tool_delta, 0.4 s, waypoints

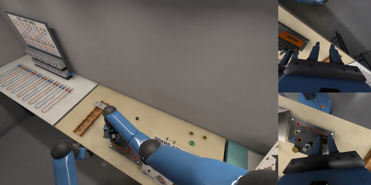R -159 819 334, 1 96 -29, -100 0 -2, 24. L -308 764 219, 1 98 18, -100 1 0, 34. Base. Camera 1765, 0 74 67, 100 0 0

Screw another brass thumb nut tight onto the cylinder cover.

R497500508500500500490 L500500500501501501500 B500500500
